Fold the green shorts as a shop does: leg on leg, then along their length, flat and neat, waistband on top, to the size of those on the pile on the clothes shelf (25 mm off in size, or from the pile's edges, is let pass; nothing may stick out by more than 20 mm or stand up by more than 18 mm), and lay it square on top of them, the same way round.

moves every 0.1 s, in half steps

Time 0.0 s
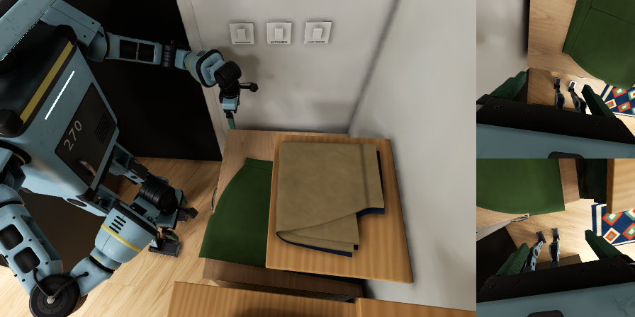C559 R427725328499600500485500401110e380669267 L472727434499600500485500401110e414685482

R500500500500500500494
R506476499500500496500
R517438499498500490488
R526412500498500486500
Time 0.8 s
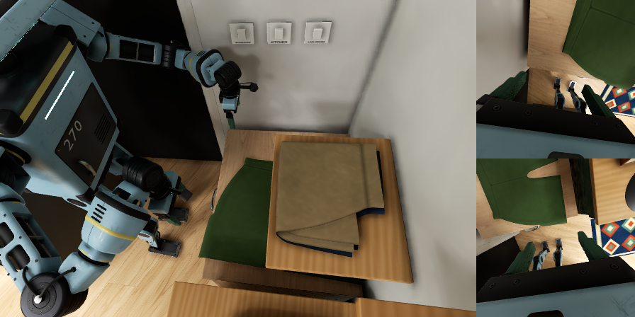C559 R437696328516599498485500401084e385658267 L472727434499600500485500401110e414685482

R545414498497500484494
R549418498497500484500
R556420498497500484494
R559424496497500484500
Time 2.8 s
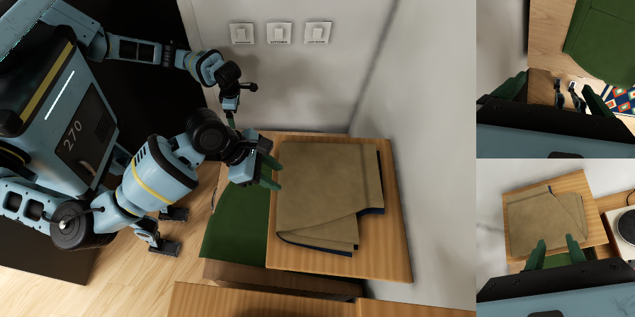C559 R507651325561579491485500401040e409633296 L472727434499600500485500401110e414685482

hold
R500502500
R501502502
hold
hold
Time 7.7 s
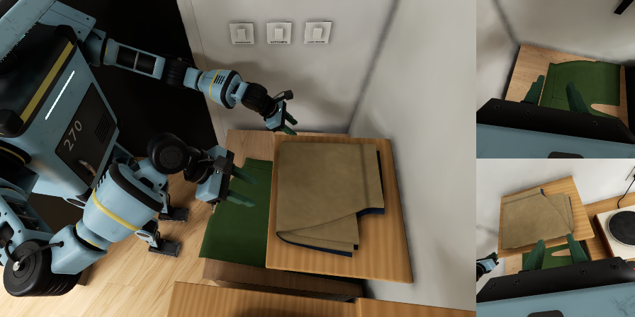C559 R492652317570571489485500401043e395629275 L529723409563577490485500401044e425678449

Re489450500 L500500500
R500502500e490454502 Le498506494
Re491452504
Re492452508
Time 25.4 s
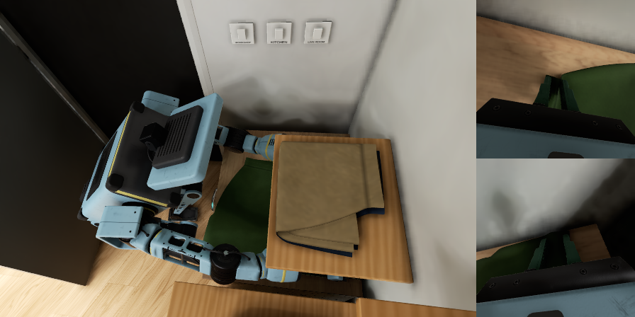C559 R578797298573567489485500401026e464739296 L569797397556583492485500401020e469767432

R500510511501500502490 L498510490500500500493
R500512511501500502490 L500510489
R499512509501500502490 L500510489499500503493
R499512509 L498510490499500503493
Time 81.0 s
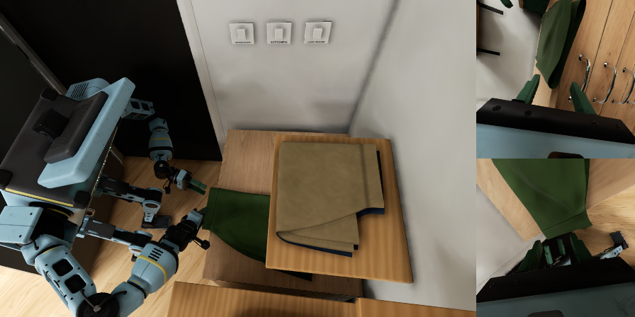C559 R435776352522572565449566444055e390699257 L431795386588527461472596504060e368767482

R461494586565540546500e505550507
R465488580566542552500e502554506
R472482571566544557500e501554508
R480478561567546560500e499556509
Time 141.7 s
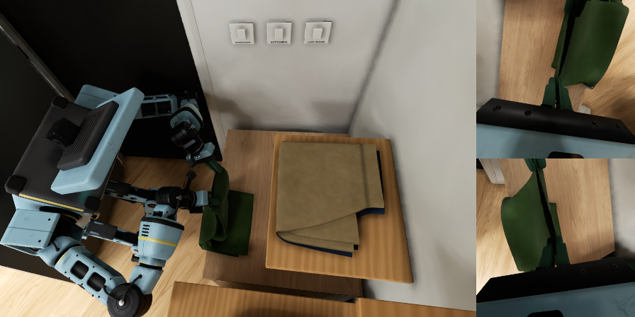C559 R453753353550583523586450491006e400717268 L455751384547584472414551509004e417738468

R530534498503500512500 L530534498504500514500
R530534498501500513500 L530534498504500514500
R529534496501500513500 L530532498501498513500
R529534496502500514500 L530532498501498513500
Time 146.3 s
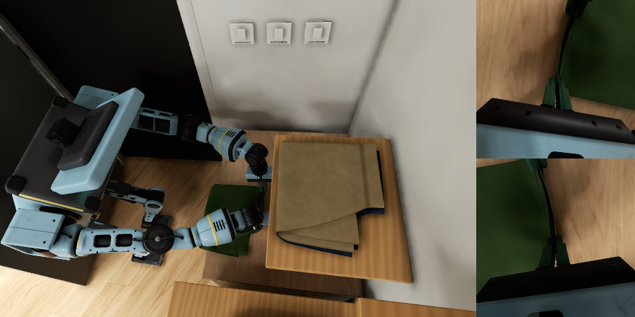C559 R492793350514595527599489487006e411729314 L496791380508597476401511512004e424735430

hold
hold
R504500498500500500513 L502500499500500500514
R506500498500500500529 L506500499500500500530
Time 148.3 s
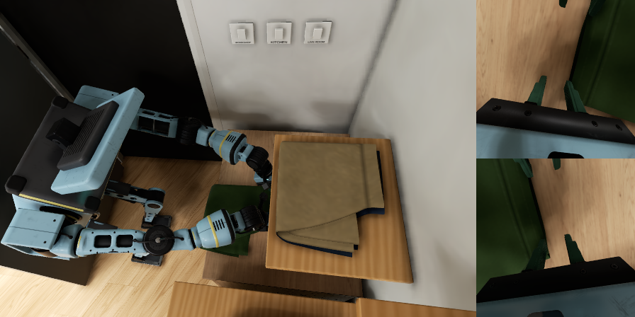C559 R507792347542588524591460489036e411730313 L512792378536589473409540511036e423735426

R501502497500500500500 L500500500499500498500
hold
hold
hold
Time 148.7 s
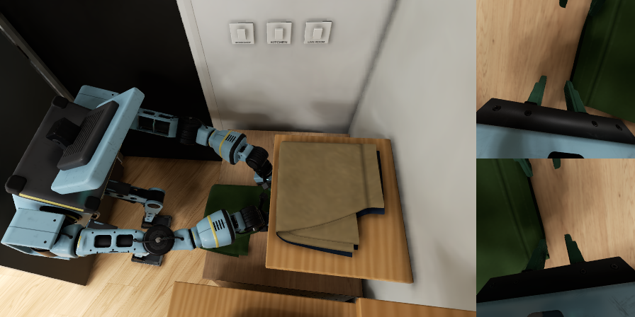C559 R507792347542588524591460489036e411730314 L512792378537589473410541511036e423736427

R499478498497502499503 L499482498501500497500
R497456497496502495504e504480448 L496464500501500497504
R492450497495502493500 L492460501502500495500
R488460497495504493500 L489466500503500492503e503500542
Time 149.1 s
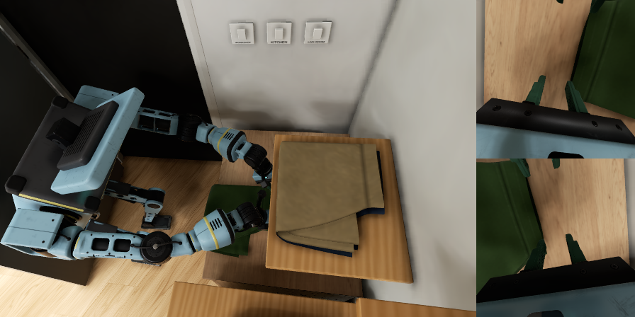C559 R506785347545587521589457489040e411727305 L512786378539588473411543512040e424736432

R483466496492506492500 L483476501504498489500
R476470495490506491506 L477482503504498489503
R463470496489506489500 L464484502505496487500
R453472496486508488503 L452486505508494483503
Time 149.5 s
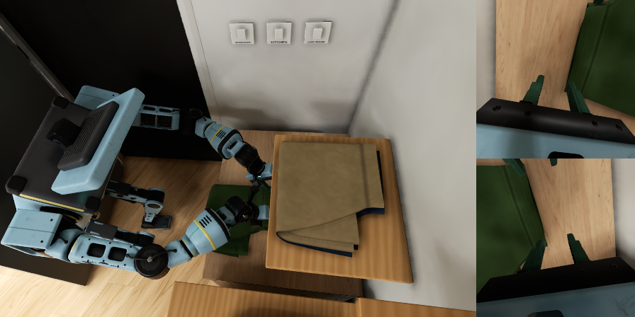C559 R501778346551585513586450488046e410723294 L506781378547585478415551512045e423738443

R442474497486508487500 L441488506507494482500
R435476495485510485503e489476455 L435490506507494482504
R429480496485510485500 L431488506508494479500
R427480497487510484503 L429490507508494477500
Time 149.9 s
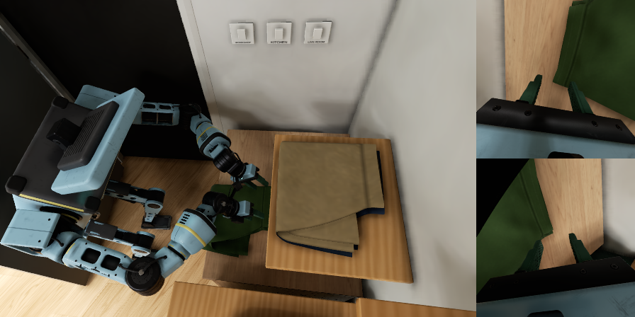C559 R487772345561579499578439488052e408719283 L493778380561578485423562511052e420743454

R426484495488508483500 L427492507504494479500
R426488495489508485500 L430492508503496481505
R430494493491506484500e491498478 L432494509501498482500
R433498492493502483505e489502479 L436498508499500483500
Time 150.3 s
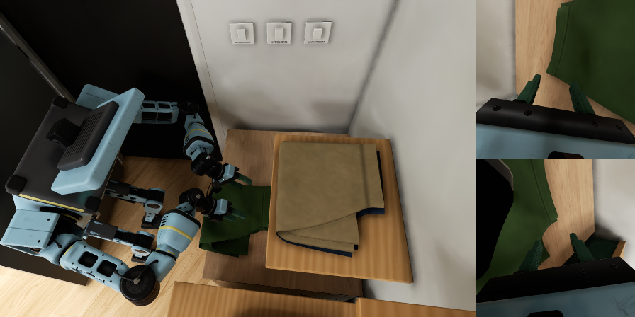C559 R471769343571570490569428489055e405718277 L477777382573568489433574510057e415748462

R436500488496502485500e488508477 L436498508497500482500
R435506486497502484500e487516480 L437498510497500482505
R436510484497500482500e486518478 L437500512497500484500
R436510482497500482504e486516478 L437498512497500484500
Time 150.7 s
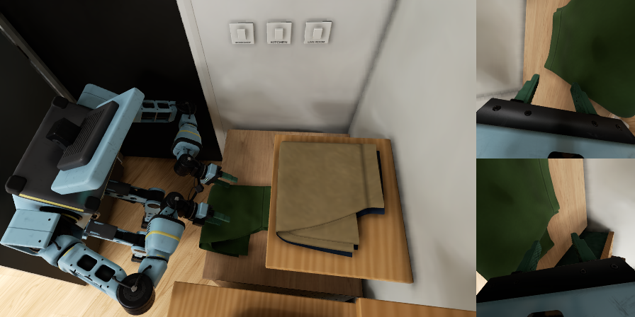C559 R456770340580559488559420491060e402721272 L463776384581557487444582508062e410753468

R435514480497500482500 L435500511499500483500
R437514479497500482500 L437500512499500483500e480516515
R436516484497500484500 L439502511497500484500
R437518486498498481500 L440504513496502485500
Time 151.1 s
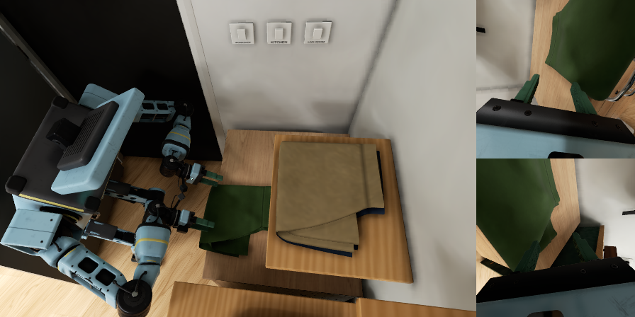C559 R442773336587548487547412493064e399727268 L449776387588546486455589507062e405757471

R436522488499492478500 L437510512494508485500
R436524493502486480500 L439516509492514486500
R446530495504484483500 L449522507493516490500e467504540
R459536496503486488500e466540476 L461528506493516494500e474498535
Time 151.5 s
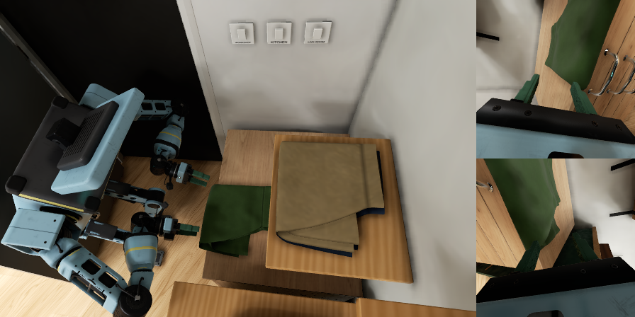C559 R429778334594535496535406495064e394734265 L436779389590536476464593506062e397761478

R471542497504488494500e458548472 L474538505495512498500e477502527
R481548495503492501500e457546475 L484546503498508501500e481506517
R489554496502496506500e456542480 L492552501499504503500e483508507
R494554496501498508500e466536486 L494554502501502506500e486508504
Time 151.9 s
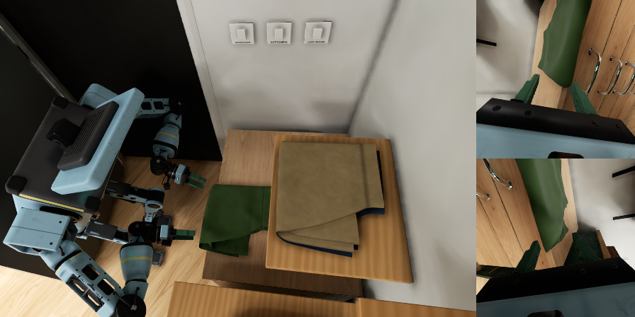C559 R424789333594534503534406495064e385744260 L432788389589535470465593505062e393761483

R497536497501498506500 L496536502
hold
hold
R500500500
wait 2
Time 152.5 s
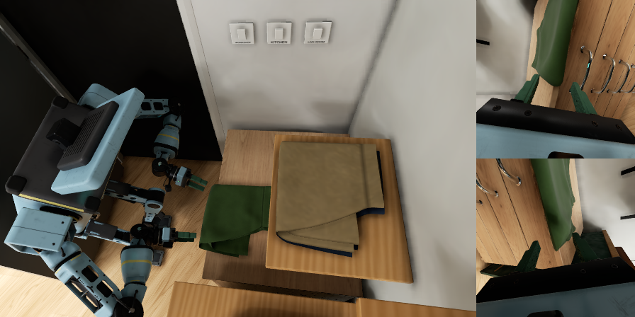C559 R423793333593537504537407495064e383747259 L431793390588537469463593506062e392762483

L503500501
hold
hold
hold
R506504499501500502508 L506504499499500503511
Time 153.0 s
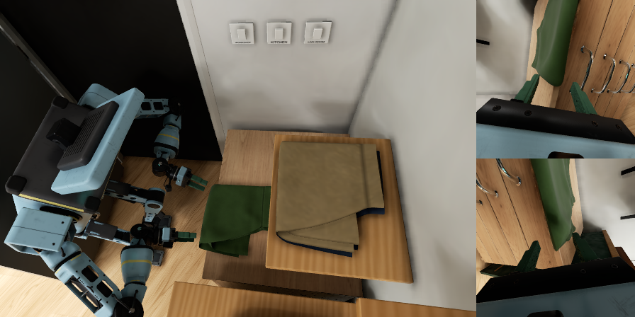C559 R423793333593537503537407495064e383747259 L432793390588537469463593506062e392762483

R513506499502500504512 L512508497500500504516
R515506500502500506500 L514508498
R515504500501500506500 L514506498500500504500
R519502498 L517504499
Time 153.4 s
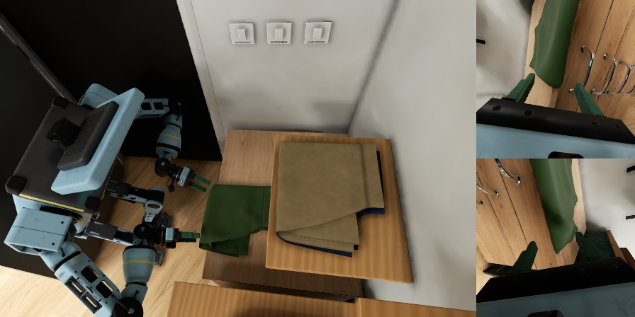C559 R426794333592540504540409494076e383745259 L434795389586540469460591506078e393762483

R522502499502500504500 L519502498502502504500
R522502499 L519502498
R522502499502500504500 L521500498499500503500
R523500499 L523500497499500503500
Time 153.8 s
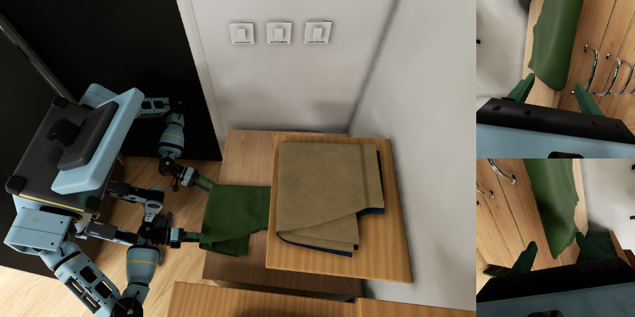C559 R431795333591542504542410493076e384744258 L439795389585542469458590506078e394760483

R523500497499500503500e510486502 L523500497501500502500
R514500498 L514502498501500502500
hold
hold
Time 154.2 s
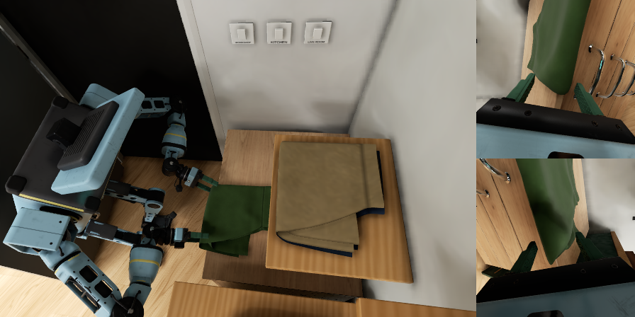C559 R434795332590543504543410493076e386742259 L442795388585543469457590506078e395759482

hold
R502500499500500500484 L502500499500500500482
R504500500500500500466 L502500499500500500464
L504498498
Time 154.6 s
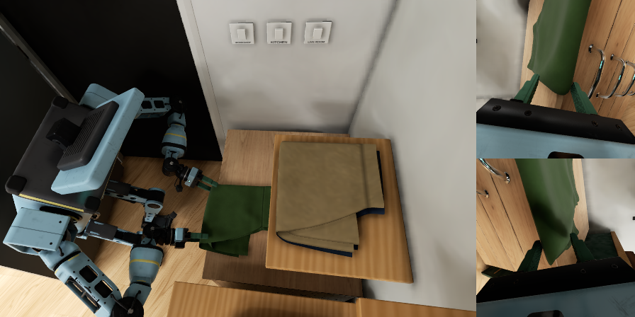C559 R435795332590543504543410493049e386742259 L442795388585543469457590506056e396759482

R504500498500500500470 L504498498500500500463
R504498498 L504496500
R504496498500500500490 L504496500500500500490
R503496501500500500490 L504496498500500500490
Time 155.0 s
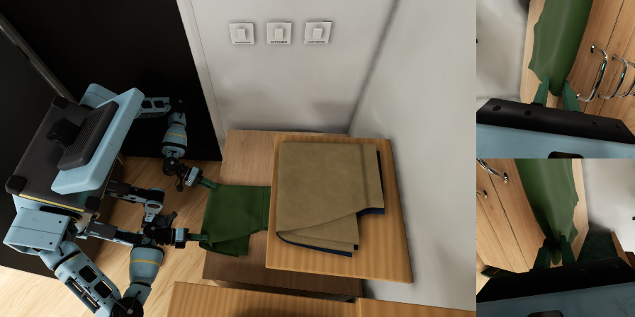C559 R435794332590543504543410493017e386741259 L443794388585543469457590506018e396759482

R502498499500500500491 L502498499500500500490
L500498500500500500494
hold
hold
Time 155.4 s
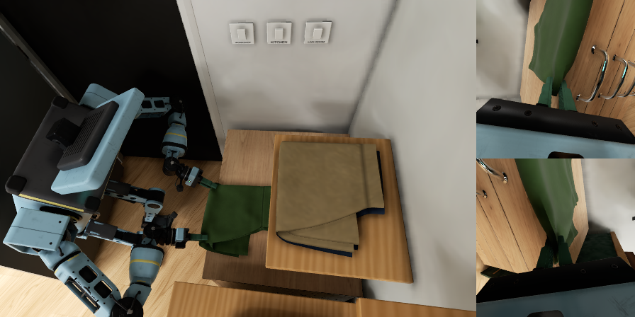C559 R436794332590543504543410493011e386741258 L443794388585543469457590506013e396759482

R500500500500500500494 L500502500500500500493
R500500500500500500494 L500502500500500500493
L500500500500500500494
L500500500500500500494
L500500500500500500494
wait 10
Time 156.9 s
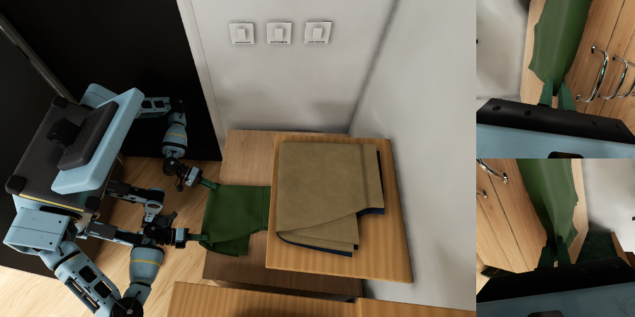C559 R436794332590543504543410493008e386741258 L443794388585543469457590506012e396759482

R500494500499500492520
R500490500497502484522
R500490500497502482500
R502494499497500484500
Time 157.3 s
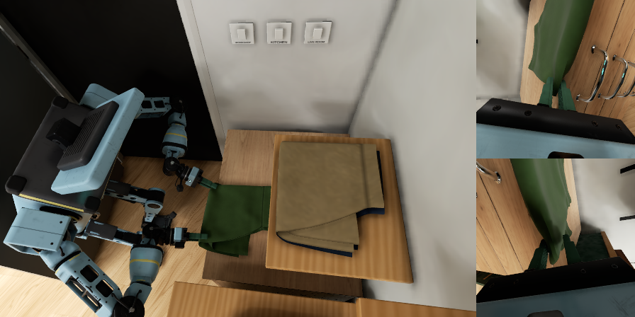C559 R436793332594535503535406494030e385744259 L443794388585543469457590506012e396759482

R509496501
R513498501498500496500
R518500501499500498500
R518502501500500500486e509492505
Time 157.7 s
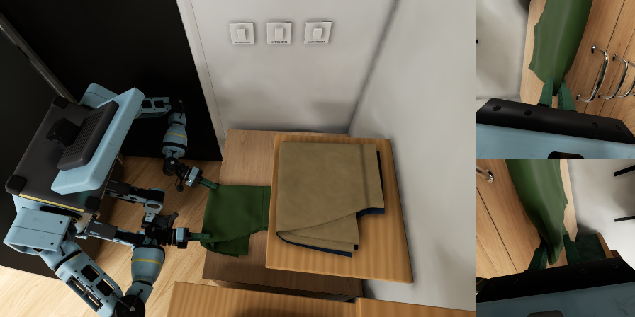C559 R439792332595530503531405495030e386744260 L443794388585543469457590506012e396759482

R512504502
R504506500500500500472
R499508498
R500506500
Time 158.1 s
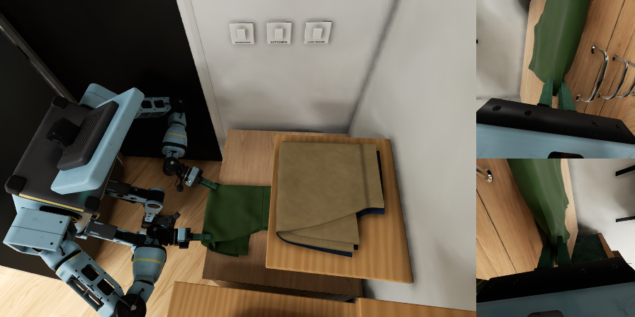C559 R440794332595530503531405495008e386744261 L443794388585543469457590506012e396759482

hold
hold
hold
R500498500e491504495 L500496500
R500488500e471516488 L500486500e483504501
